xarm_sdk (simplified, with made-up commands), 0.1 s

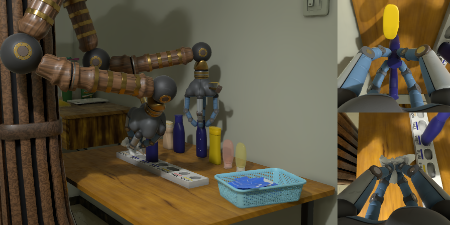R 231 -133 145, -5 71 -71, 74 -45 -50, 0, tips 0 -10 181, 13 3 182, 2 10 180, -12 -3 181. L 588 53 155, 0 -1 -100, -58 -81 1, 27, tips 0 24 179, 22 0 179, 0 -23 179, -25 0 179. Camera -340 -1623 495, 42 90 -15, 91 -42 -1
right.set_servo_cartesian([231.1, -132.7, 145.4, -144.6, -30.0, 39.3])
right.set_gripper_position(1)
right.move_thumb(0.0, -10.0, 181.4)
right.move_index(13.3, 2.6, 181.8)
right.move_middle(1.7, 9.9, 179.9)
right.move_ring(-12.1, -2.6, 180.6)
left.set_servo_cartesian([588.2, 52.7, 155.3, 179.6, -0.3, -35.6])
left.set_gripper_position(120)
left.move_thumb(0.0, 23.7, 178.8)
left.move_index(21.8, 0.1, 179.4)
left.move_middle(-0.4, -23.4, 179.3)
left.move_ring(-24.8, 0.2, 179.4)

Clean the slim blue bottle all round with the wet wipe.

right.set_servo_cartesian([231.0, -132.7, 145.5, -144.7, -30.0, 39.3])
right.set_gripper_position(0)
right.move_thumb(0.0, 8.3, 170.4)
right.move_index(-11.9, -0.3, 166.6)
right.move_middle(0.0, -10.5, 166.8)
right.move_ring(10.5, 0.3, 166.4)
left.set_servo_cartesian([558.9, 44.5, 179.1, 179.6, -0.2, -35.3])
left.set_gripper_position(43)
left.move_thumb(0.0, -1.4, 163.8)
left.move_index(-15.6, 0.1, 154.4)
left.move_middle(0.1, 9.7, 155.8)
left.move_ring(12.1, 0.2, 155.3)
